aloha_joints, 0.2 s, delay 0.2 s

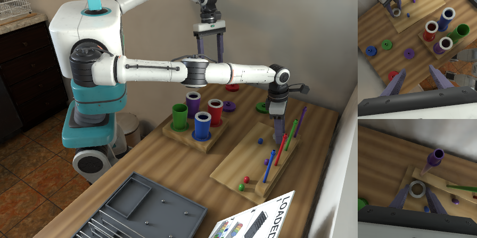R joints 87 9 -114 20 -79 68 46, 710 -273 887, 22 -14 -97, -55 -84 0, 56. L joints 107 28 -98 89 -72 76 -12, 508 54 1049, 8 -25 -97, -95 -31 0, 80. Torso joints 385. Base. Camera 194 -978 1578, 13 77 -62, 99 -16 1
[1.871, 0.487, -1.710, 1.554, -1.251, 1.322, -0.217, 0.62, 1.520, 0.151, -1.989, 0.352, -1.376, 1.191, 0.807, 0.44, 0.385, 0.000, 0.000, 0.000]

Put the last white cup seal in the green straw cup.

[1.871, 0.486, -1.710, 1.554, -1.251, 1.322, -0.217, 0.62, 1.582, 0.184, -1.987, 0.423, -1.379, 1.233, 0.833, 0.36, 0.385, 0.000, 0.000, 0.000]
